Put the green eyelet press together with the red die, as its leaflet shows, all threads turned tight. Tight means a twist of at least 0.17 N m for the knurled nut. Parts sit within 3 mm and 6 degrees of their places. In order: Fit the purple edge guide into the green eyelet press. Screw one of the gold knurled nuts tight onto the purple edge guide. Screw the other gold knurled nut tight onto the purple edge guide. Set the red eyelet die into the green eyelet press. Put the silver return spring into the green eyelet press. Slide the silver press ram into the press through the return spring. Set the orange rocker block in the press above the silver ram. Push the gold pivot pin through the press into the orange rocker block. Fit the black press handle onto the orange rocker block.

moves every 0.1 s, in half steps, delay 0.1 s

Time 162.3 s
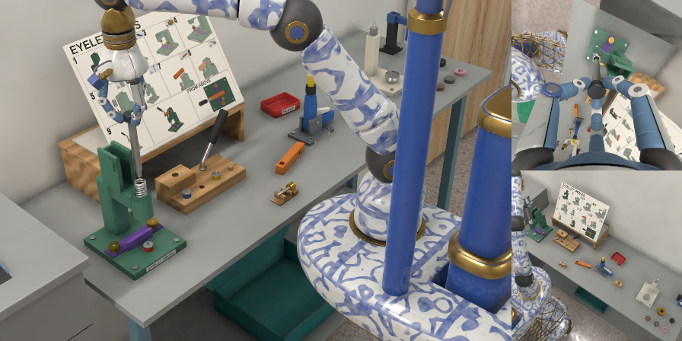C534 R436670547500600500439500579021t500481646i516509647m483510646e516623546

hold
R500498500
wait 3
R500502500502500499500
R497506499i482487488m517489490
R497510497504500499500
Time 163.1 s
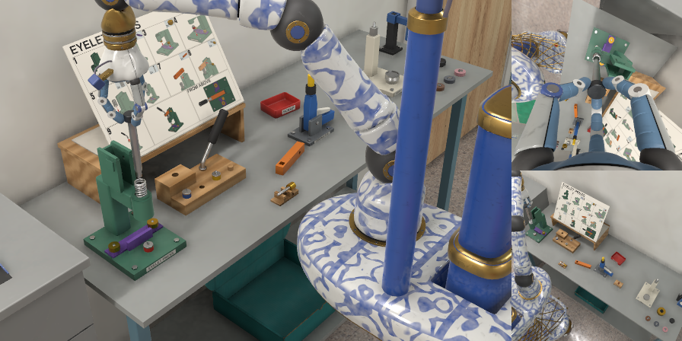C534 R436670547500600501439499579021t500481646i516509647m483510646e516623546

R499510496
R499508498
R500506500
R501506502
R500506500
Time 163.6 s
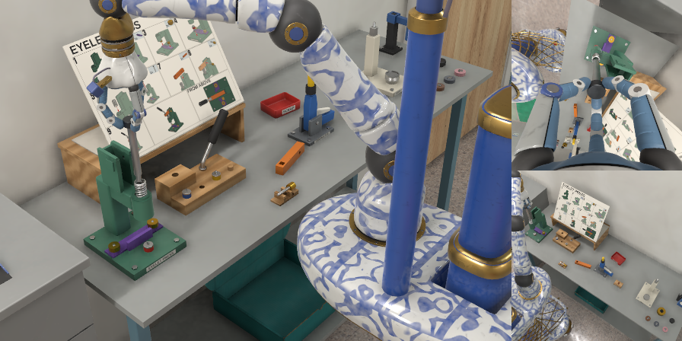C534 R435673546501600502439499579021t500481646i516509647m483509646e516624546

R502506499
R502504499
hold
hold
R500508500
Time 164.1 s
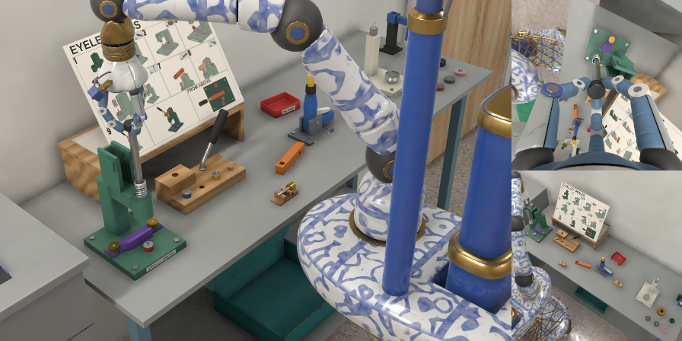C534 R435674546501600502439499579021t500481646i516509647m483509646e516623546

R500518500
R500534500
R501548502
R501558502
R500562500
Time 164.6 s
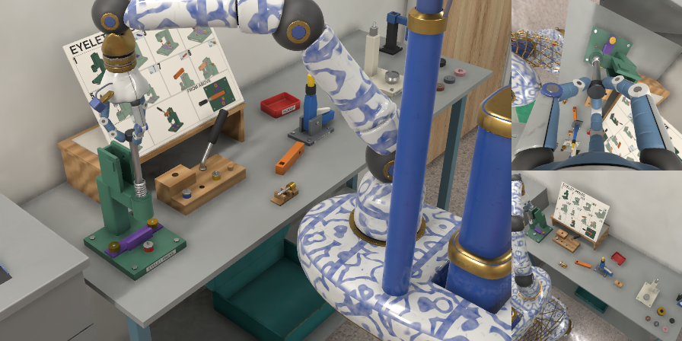C534 R435682546501600502439499579021t500481646i516509647m483509646e517623546

R500562500
R500560500
R501558502
R500554500
R500544500
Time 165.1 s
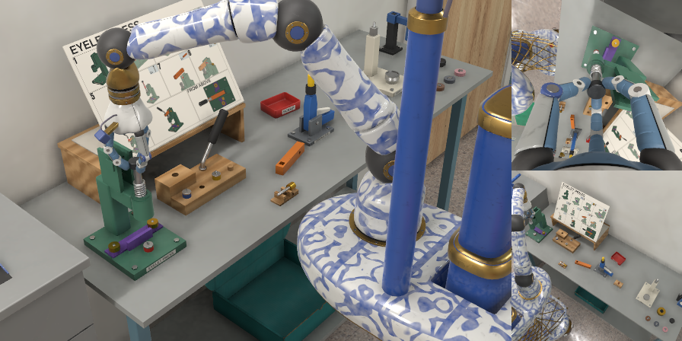C534 R435697546501600502439499579021t500481646i516509647m483509646e516623546

R500532500
R500520500
R500510500
R500502500
R500500500
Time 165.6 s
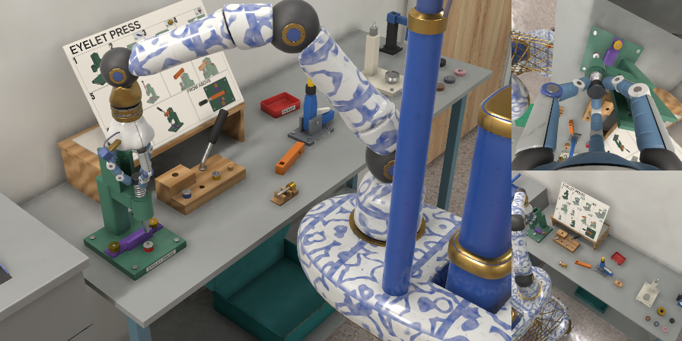C534 R435706546501600502439499579021t500481646i516509647m483509646e515624546

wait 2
Rt500508496i491493495m509494496
Rt500501500i499500500m501500500
Rt500499500i501500500m499501500
Rt500499500i501501500m499501500
Rt500498499i502501499m499501499
Rt500498499i502501499m498501499
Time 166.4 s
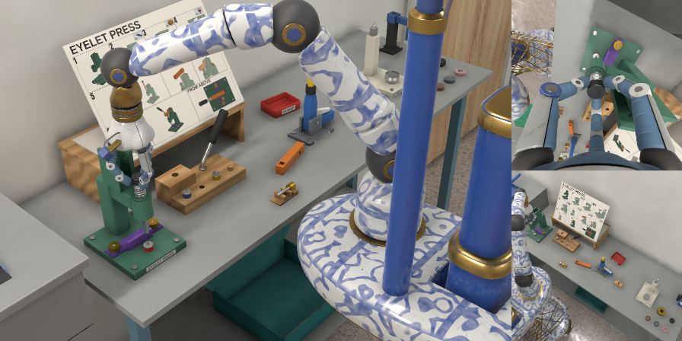C534 R435706546500600502439499579026t500479647i517510647m481510647e515624546

R500500500t500492500i508504500m493505500
Rt500489500i511506500m490506500
Rm493505500
Ri505503500m496502500
hold
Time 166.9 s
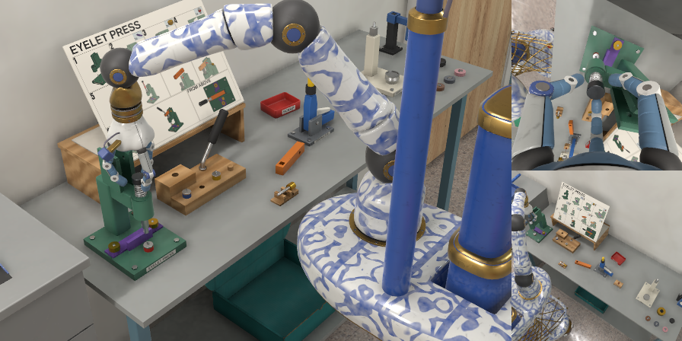C534 R435706546500600502439499579044t500470646i525514646m473515646e515624546

hold
R500496500
R500490500
R506478500
R516464503500498500500
R536460511502496499500
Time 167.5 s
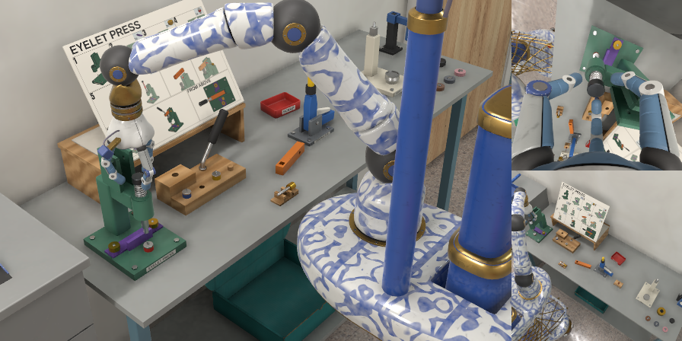C534 R436704546500600502439498579049t500467646i528516646m471516646e516624546

R557464523502494499500
R578480534501492497500
R592500546501490497500
R595522560503488497500
R593536571503488497500
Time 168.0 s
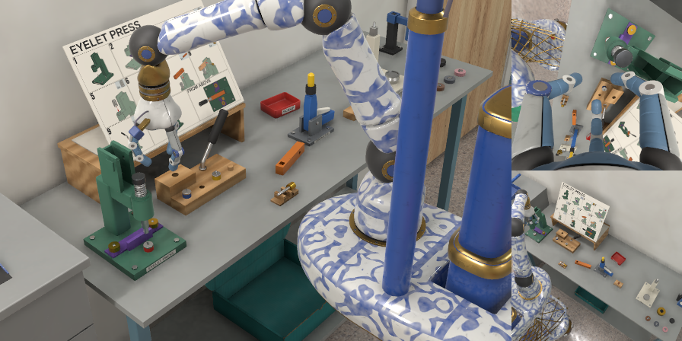C534 R449698552500600503435498576049t500467646i528516646m471516646e531615547

R585542580502488495500
R578546585502488495500
R575546586503488497500
R573546589505488496500
R574546591505488496500
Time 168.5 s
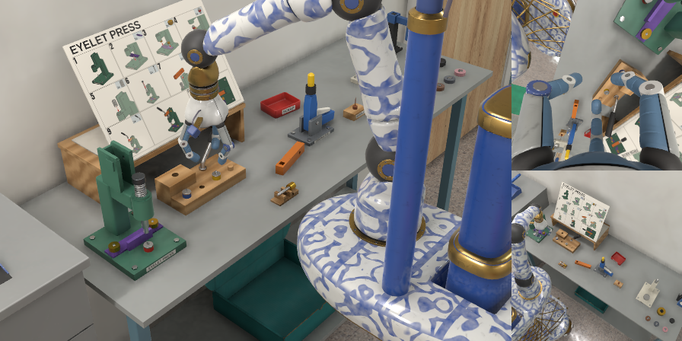C534 R473709574502600506426498567049t500467646i528516646m471516646e543611550

R570546592503486497500
R568544593503486497500
R567544593503488497500
R565546594503488497500
R565546596505488496500
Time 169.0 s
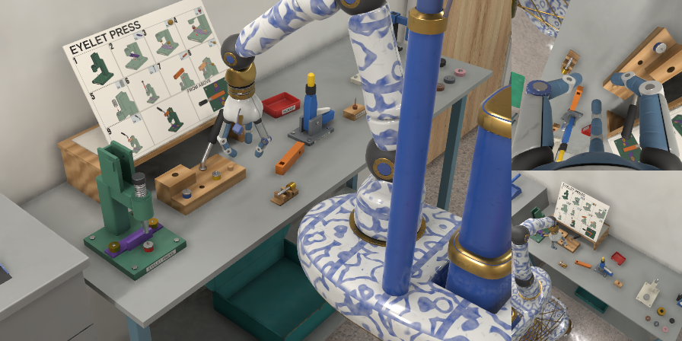C534 R490720595504600508419498559049t500467646i528516646m471516646e545611555

R562546599505488496500
R559546596503488497500
R552548588503490497500
R543550574503492497500
R529550553504494499500
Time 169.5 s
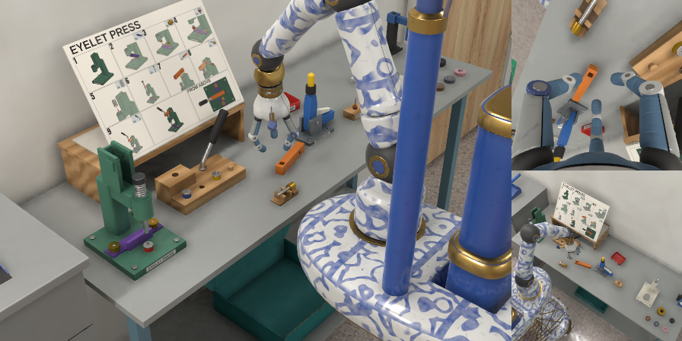C534 R508733623506599511413500549049t500467646i528516646m471516646e541615568

R516546533
R507536514502498499500
R502522506
R501510502
hold
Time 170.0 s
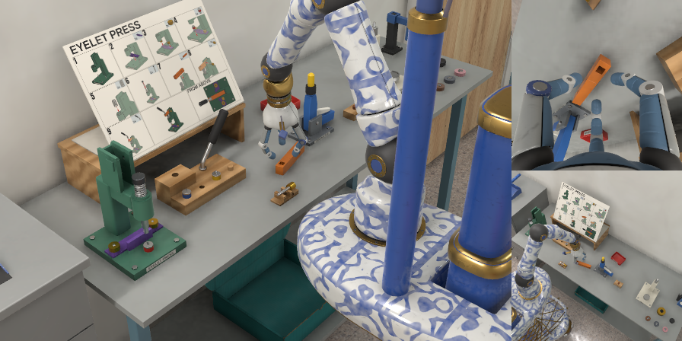C534 R513744631506599512411500546049t500467646i528516646m471516646e537620577

hold
hold
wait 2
R499510504t500504500i496498500m504498500
R501520508500502500500
R501534510t500504500i496498500
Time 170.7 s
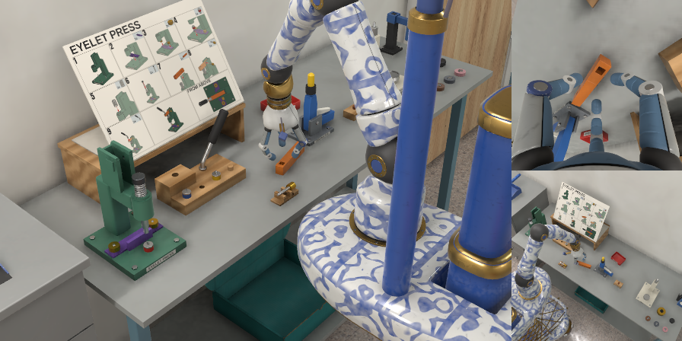C534 R513745631506599512411500546048t500468646i528516646m472516646e536621577

R501540510t500504500i496498500m504498500
R501534508t500504500i496498500
R501522504t500504500i496498500m503498500
R501510502t500504500i496498500m503498500
R500504500t500499500i496498500m503498500
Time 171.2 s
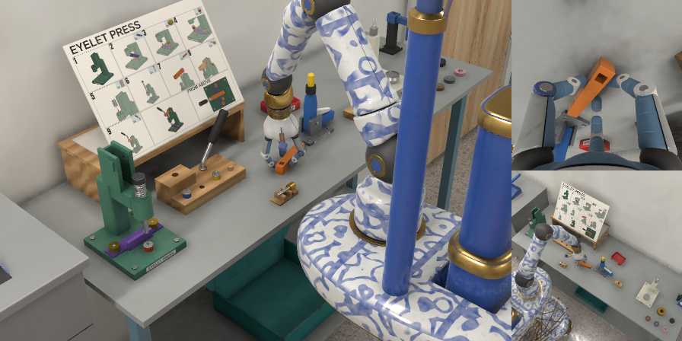C534 R513753633507599512412500547035t500474646i522512646m477513646e533625583

Ri496497500m504498500
Ri496497500
Ri496497500m504498500
Ri495497500m504498500
Ri495497500
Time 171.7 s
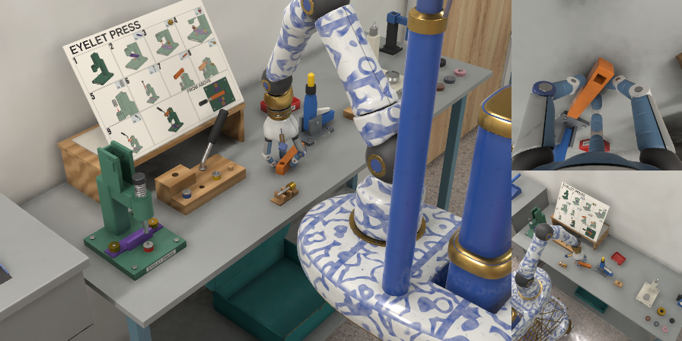C534 R513754633507599512412500547028t500473646i516510647m482510646e532626583

Ri499499499m504498500
Rm504497500
Rm504497500
Ri501500500m504497500
Rm505497500
Rm505496499
Rm506496499
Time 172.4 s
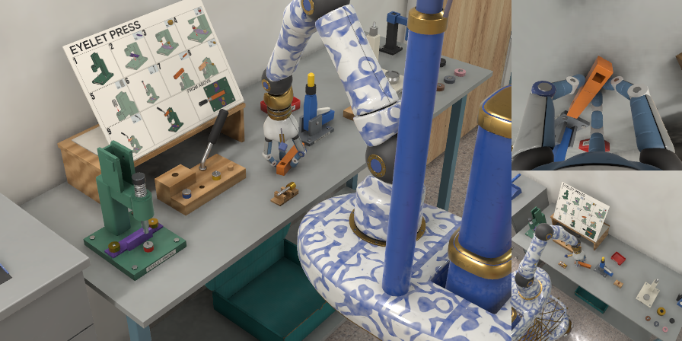C534 R513754633507599512412500547023t500472647i514508646m488508648e532625583

Rt500501500m506495499
Rt500501500m506495499
Ri499500500m503497498
Rt500512496i488493494m513491491
Rt500521491i477487485m523485481
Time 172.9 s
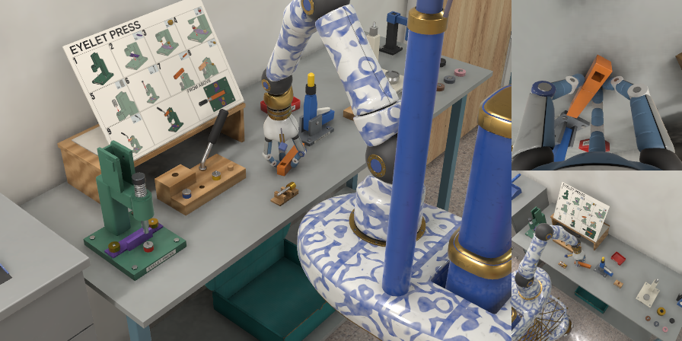C534 R513754633507599512412500547021t500471647i515508646m493506648e532625583

Rt500527486i472484478m528481473
Rt500526487i477486481m525481476
Rt500526487i477486481
hold
hold
R500492500
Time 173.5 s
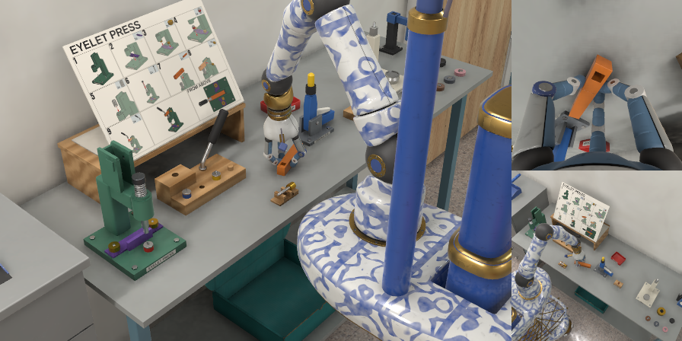C534 R513754633507599512412500547012t500474646i508506643m498506645e532626583

R501482496500498500500
R495464480500492500500
R488450460500482500500
R476440432499468503500
R467436412499456503500i477486482m524480478
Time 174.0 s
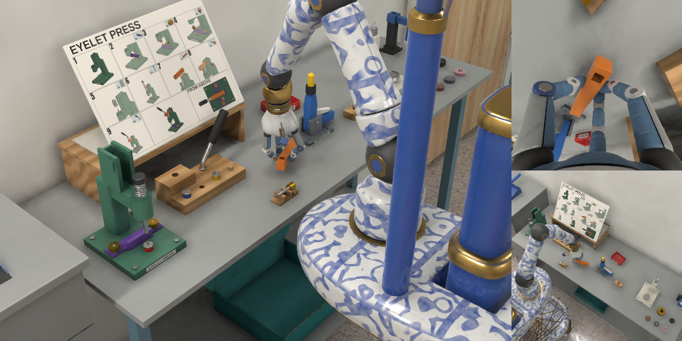C534 R511746627505599513408500539012t500474646i508506643m497506645e536621578

R460434399500448500500
R457434394500446500500
R452434394500446500500
R448434395501444502500
R445434396501444502500
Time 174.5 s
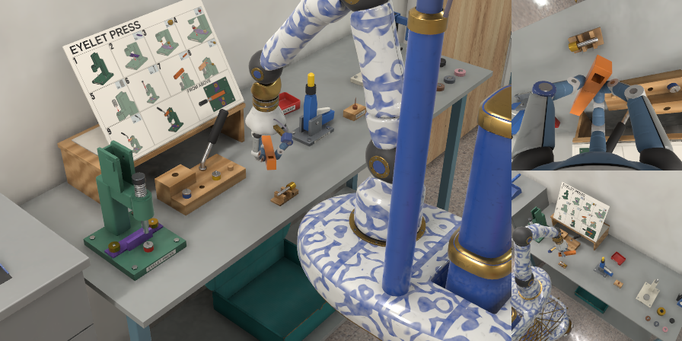C534 R500729601497599514400498493012t500474646i508505643m497506645e548611558

R443434397503444501500m523479477
R442434400503444501500
R439434398504444501500
R440434400504448501500
R438432401505452502500
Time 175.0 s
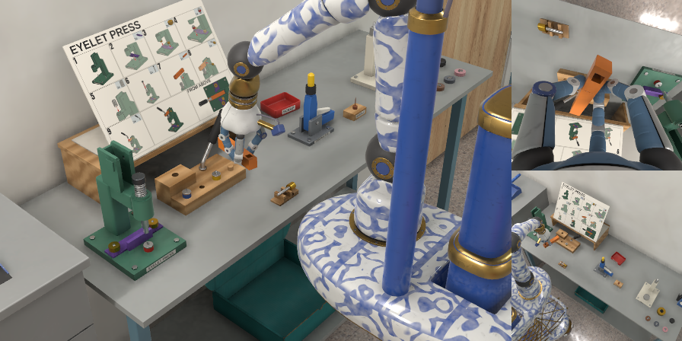C534 R486713577490598514413499450012t500474646i508505643m497506645e558608545

R437430404503460503500
R431430406503470501500
R423432415500484500500
R414434429
R401440448
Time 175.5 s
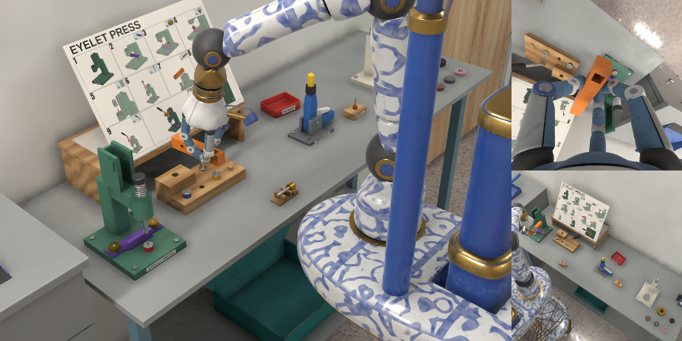C534 R467694551485598514433500426012t500474646i508505643m497506645e556608543

R391448466
R388468484
R397486496
R422504502
R448514503
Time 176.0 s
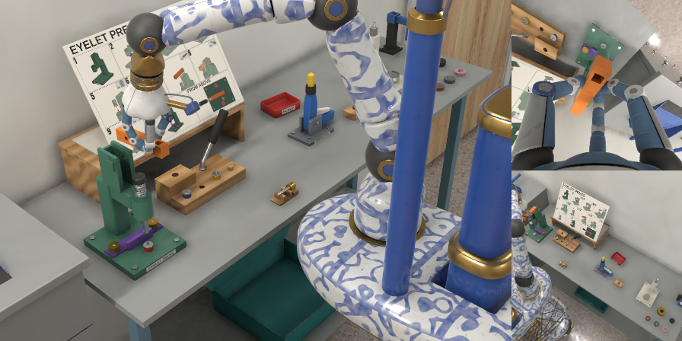C534 R440685545486598514432501426012t500474646i508505643m497506645e531615549

R476516504
R492514503
Rm522478477
R500500500501500502500
hold
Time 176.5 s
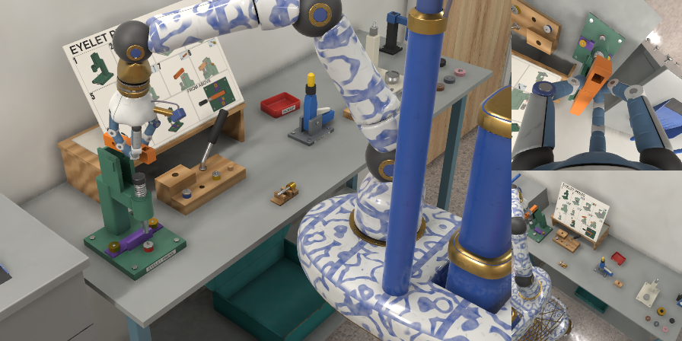C534 R435689545485598514433500426012t500474646i507505643m497505645e525618550

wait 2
R499500498501502502500
R497502499503506501500
R495506498503510503500
R493512498501512504500
R495518498
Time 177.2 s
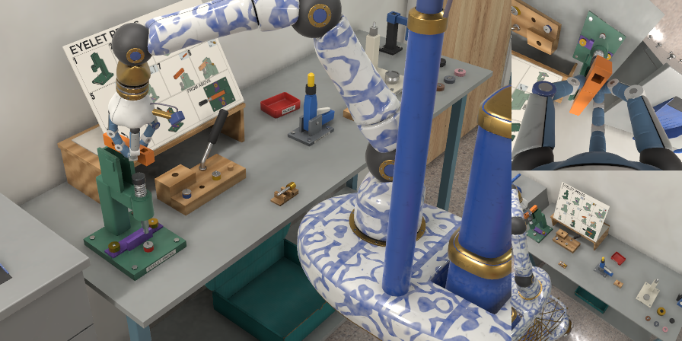C534 R434689545484598515430500429012t500474646i507505643m497505645e524618549

R497524499
R500528500
R502530499
R500524500
R500516500
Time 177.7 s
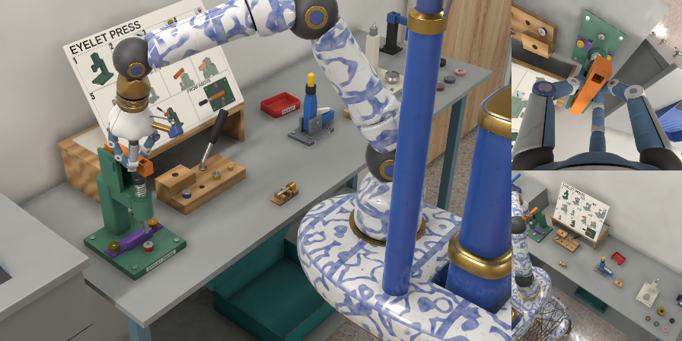C534 R433696545484597516427499431011t500474646i507505643m497505645e523619549

hold
hold
hold
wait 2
R500500500
R502504499502500499500m522477477
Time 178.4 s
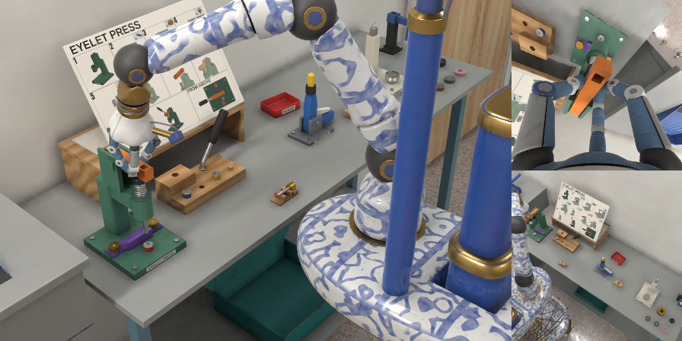C534 R433698545484597516428499431011t500474646i507505643m497505645e522619549

R502508499
R502508499
R501506502
R500506500
R500504500
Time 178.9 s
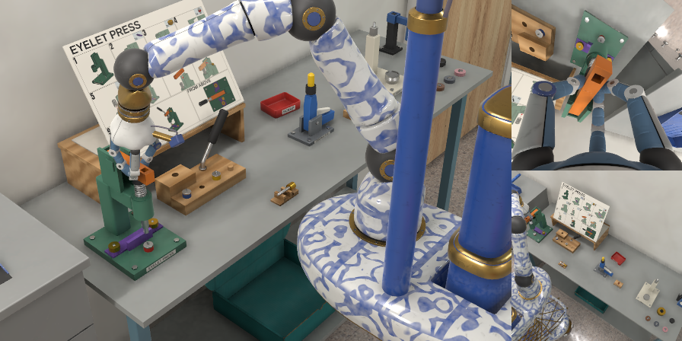C534 R434700545484597517427500431011t500473646i507505643m497505645e522620549

R500498500
hold
hold
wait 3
R502500499t501524489i480487484m522481479
Rt500511496i490494494m510490493
